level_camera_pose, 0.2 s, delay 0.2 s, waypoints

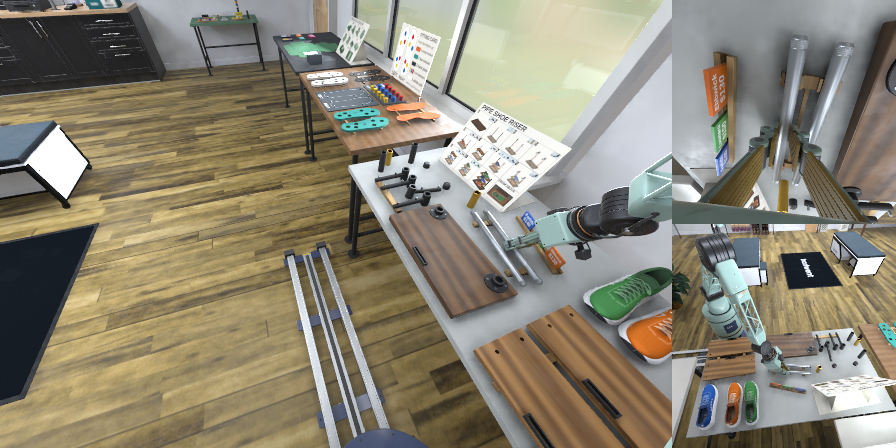R 625 694 530, -5 90 42, -99 0 -13, 20. Base. Head 37 48. Camera 731, 0 74 67, 100 0 0
R656674382495590542401500487020 B500500500 E500500

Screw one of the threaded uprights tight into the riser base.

R654658380495591542401500489000 E495501
